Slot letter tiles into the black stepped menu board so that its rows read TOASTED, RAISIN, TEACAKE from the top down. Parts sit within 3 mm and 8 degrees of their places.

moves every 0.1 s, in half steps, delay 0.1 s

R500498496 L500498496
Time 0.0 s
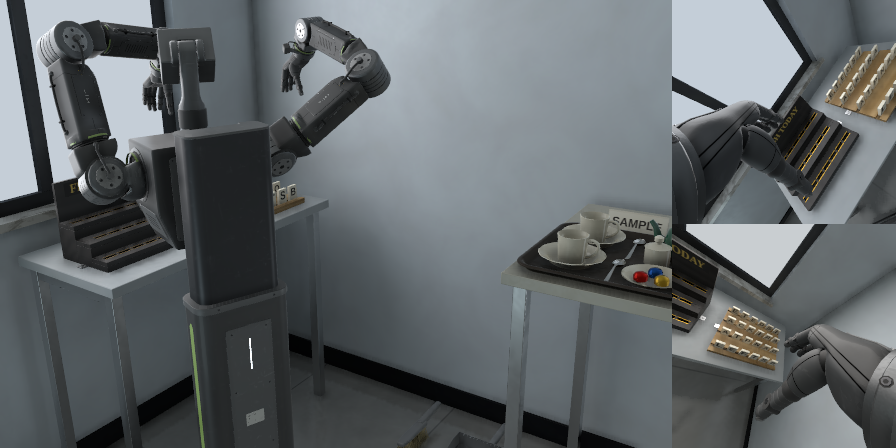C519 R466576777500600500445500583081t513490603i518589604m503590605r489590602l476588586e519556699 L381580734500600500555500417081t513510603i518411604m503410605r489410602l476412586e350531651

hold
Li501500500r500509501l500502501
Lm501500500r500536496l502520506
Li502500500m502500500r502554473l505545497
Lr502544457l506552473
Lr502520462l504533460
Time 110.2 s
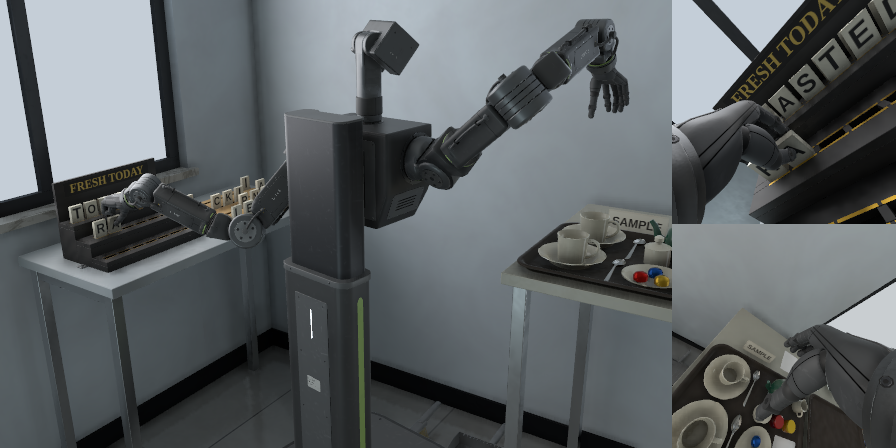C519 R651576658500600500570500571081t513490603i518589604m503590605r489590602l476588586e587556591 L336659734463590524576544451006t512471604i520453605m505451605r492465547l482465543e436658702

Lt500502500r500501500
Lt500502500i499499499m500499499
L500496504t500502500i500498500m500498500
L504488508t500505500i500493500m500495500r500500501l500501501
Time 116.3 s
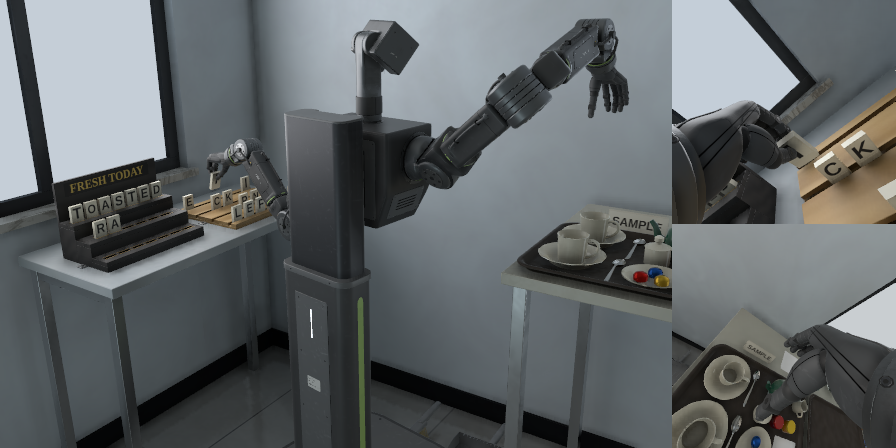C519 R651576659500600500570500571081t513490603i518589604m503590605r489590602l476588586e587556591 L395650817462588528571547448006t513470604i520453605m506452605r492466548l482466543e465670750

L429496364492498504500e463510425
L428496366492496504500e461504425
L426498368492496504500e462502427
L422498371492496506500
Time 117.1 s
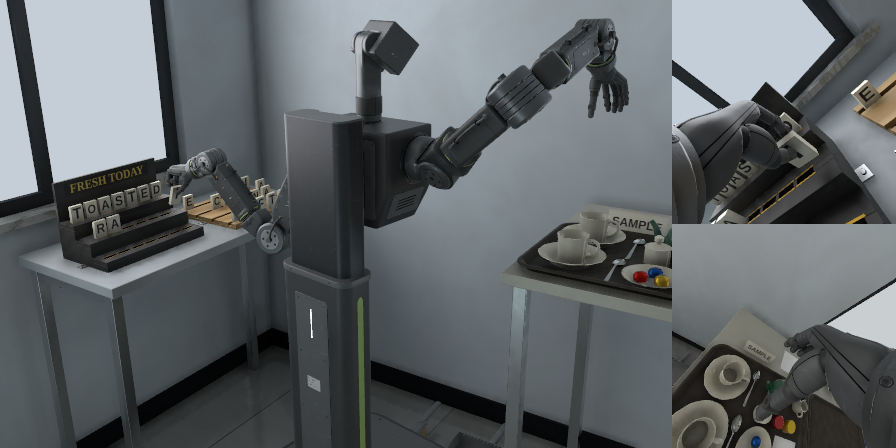C519 R651576658500600500570500571081t513490603i518589604m503590605r489590602l476588586e587556591 L373649778457588521570547446006t513470604i520453605m505452604r491465547l482465543e453671726

L412506379
L414508381
L422512393
L433516408
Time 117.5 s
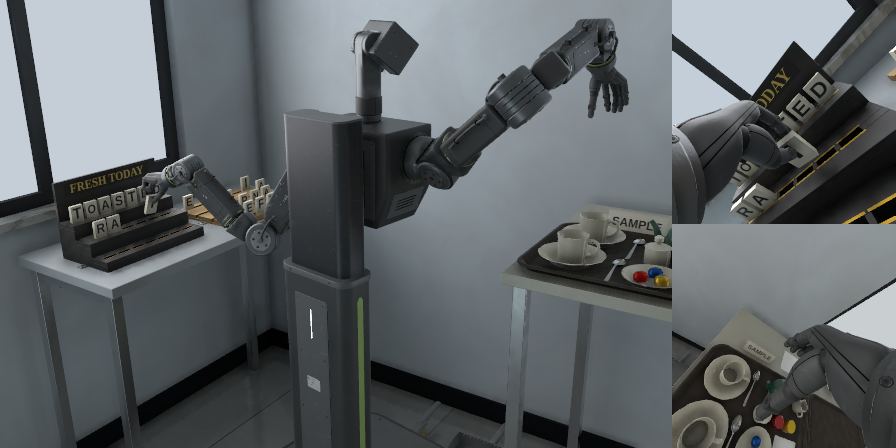C519 R651576658500600500570500571081t513490603i518589604m503590605r489590602l476588586e587556591 L357651756456588518570546446006t513470604i520453605m505452604r491465547l482465543e446668713

L450514432
L464512453
L481508475
L492504488
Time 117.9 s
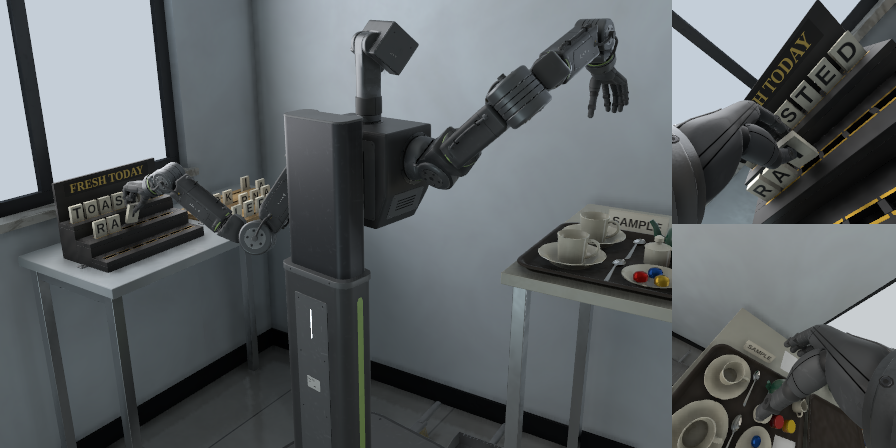C519 R651576658500600500570500571081t513490603i518589604m503590605r489590602l476588586e587556591 L348653743456588518570547446006t513470604i520453605m505452604r491465547l482465543e443664706

hold
hold
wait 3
L502500504
hold
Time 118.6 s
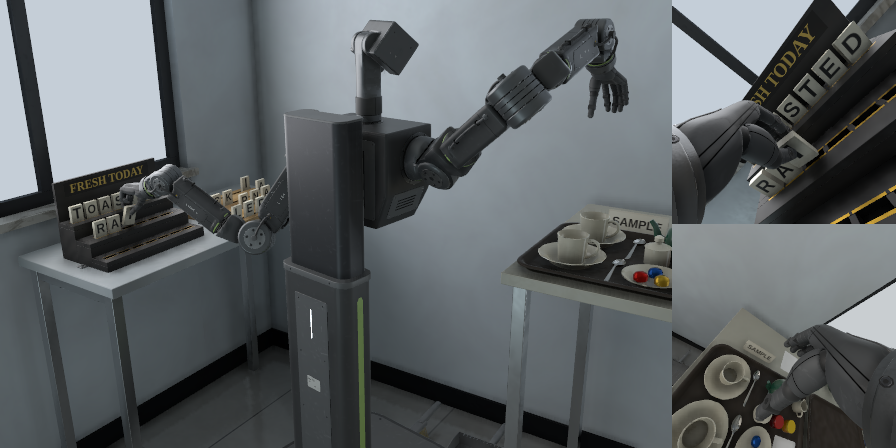C519 R651576658500600500570500571081t513490603i518589604m503590605r489590602l476588586e587556591 L346653742455588518570547446006t513470604i520453605m505452604r491465547l482465543e442664705

hold
hold
Lm500505498r500499500
hold
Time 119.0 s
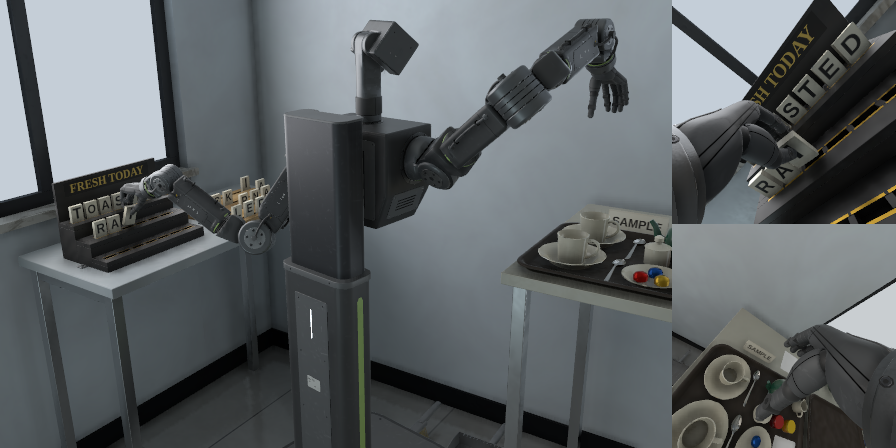C519 R651576658500600500570500571081t513490603i518589604m503590605r489590602l476588586e587556591 L347653742455588518570547446006t513470604i520453605m505452604r491465547l482465543e443664705

hold
L492500506500498500500
L486500510500494500500
L488502510
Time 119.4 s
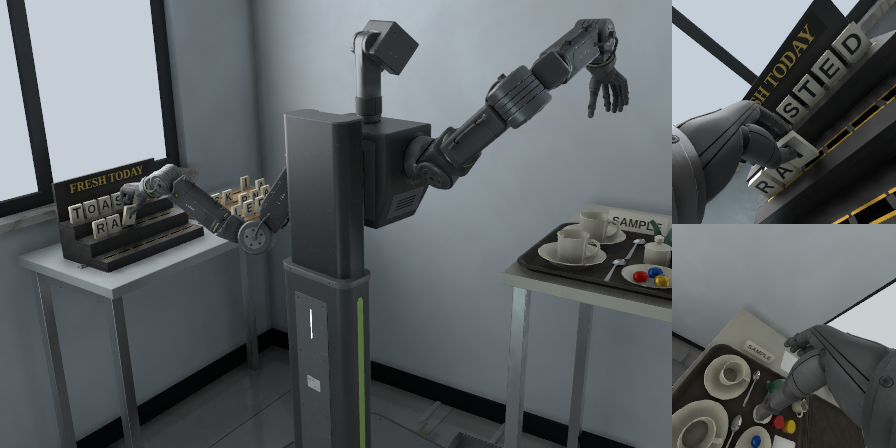C519 R651576658500600500570500571081t513490603i518589604m503590605r489590602l476588586e587556591 L346653742455588518570547447006t513470604i520453605m505451605r491464547l482465542e442664705

L496506506
L504510504
L508512502
L510512502
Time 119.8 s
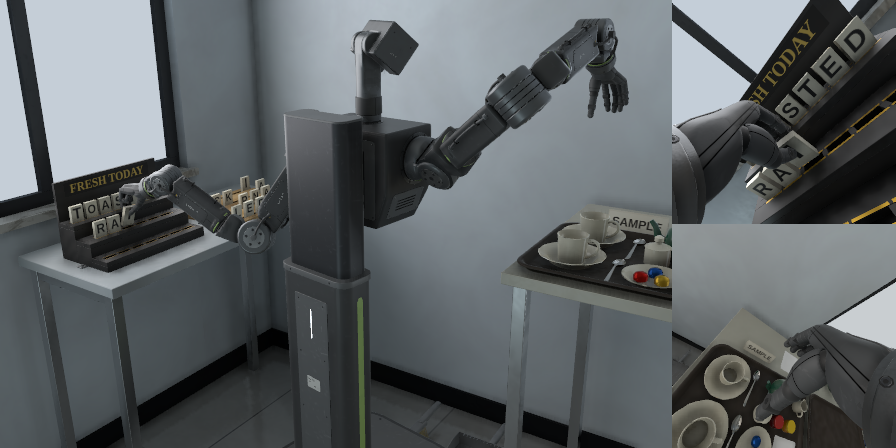C519 R651576658500600500570500571081t513490603i518589604m503590605r489590602l476588586e587556591 L345654743455588517571547448006t513470604i520453605m505451605r491464547l482465542e442664707

L508512502502500498500
L500514502504502494500
L490514502510502490500e490494508
L480516501512504486500e480488509
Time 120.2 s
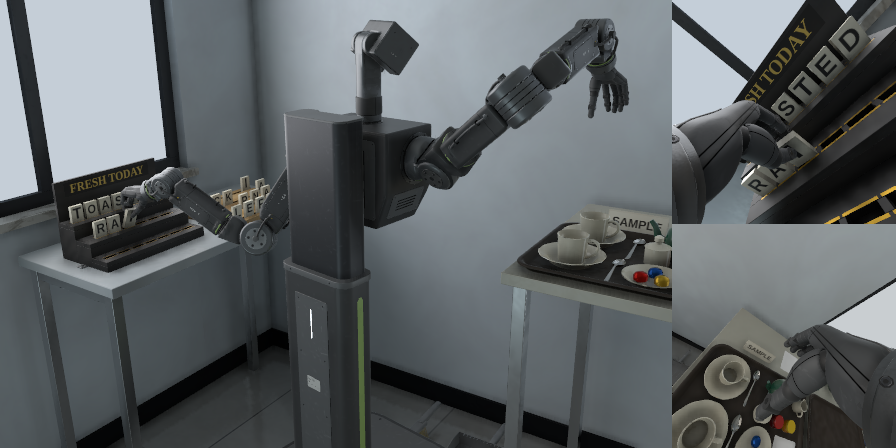C519 R651576658500600500570500571081t513490603i518589604m503590605r489590602l476588586e587556591 L346657743456588518572546448006t512470604i520453605m505451605r491464547l482465542e443665707

L478514501514504486500
L482512501510504488500
hold
hold
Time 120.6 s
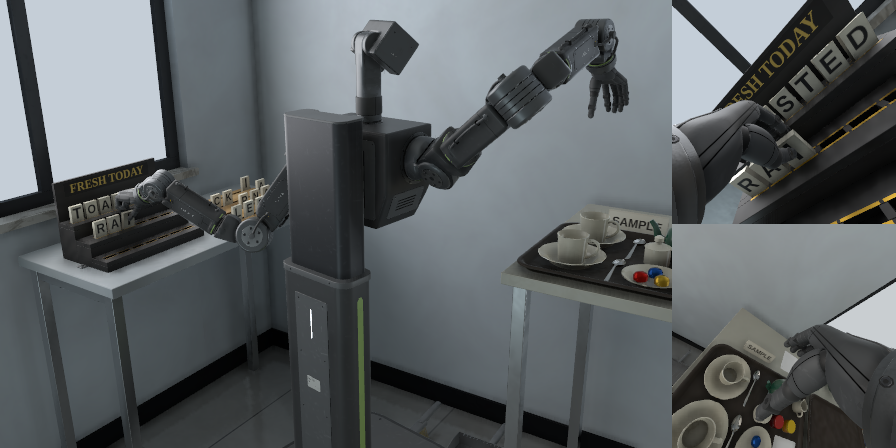C519 R651576658500600500570500571081t513490603i518589604m503590605r489590602l476588586e587556591 L343659744464590524574544450006t513470604i520452605m505451605r491464547l482465542e440663708

hold
hold
L500500502t502487495i498507498m500505498
Lt501495499i499502500m500502500
Lt500501500i500499500m500499500
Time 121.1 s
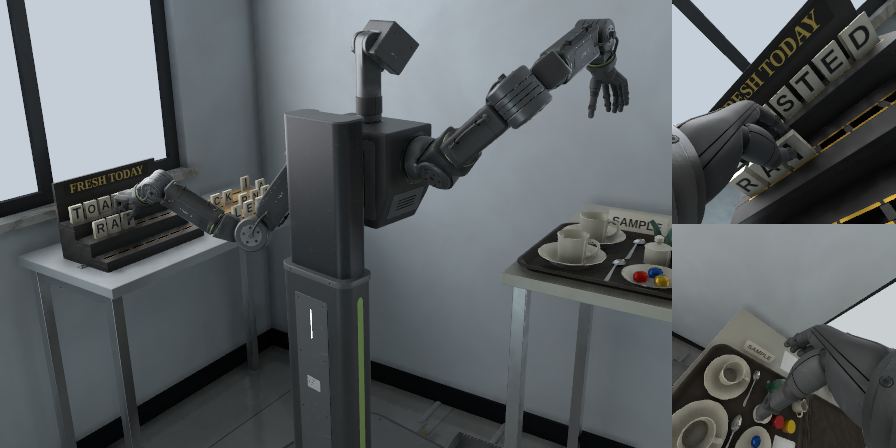C519 R651576658500600500570500571081t513490603i518589604m503590605r489590602l476588586e587556591 L343659744464590525575543450006t513470604i520452605m505451605r491464547l482465542e440662708

L500500502t500502500
L500498502t500502500i500499499m500498499
L500496504t500502500i500498500m500498500
L504486508t500505500i500494500m500495500r500501501l500500501
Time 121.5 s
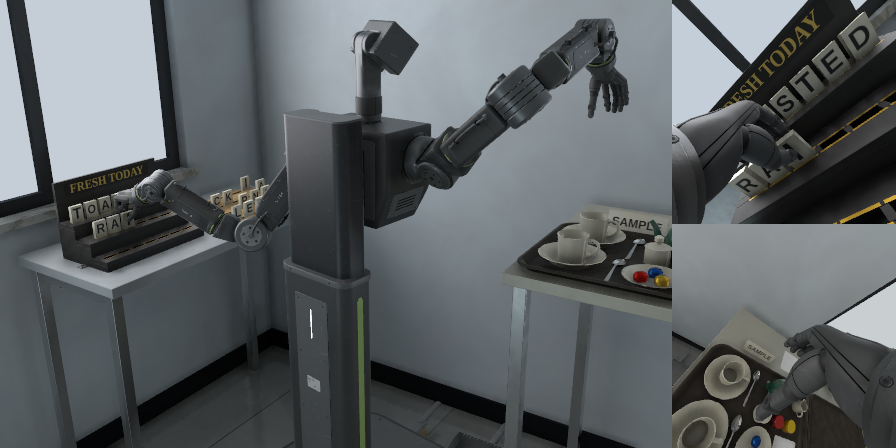C519 R651576658500600500570500571081t513490603i518589604m503590605r489590602l476588586e587556591 L343659744464590525575544450010t512472604i520450606m505449606r491464547l482465542e440662708

L510476514t500505500r500502503l501502502e496494488
L523464533r500501505l500501503e497494484
L540458553l501502504
L559468578r500500502l500501505
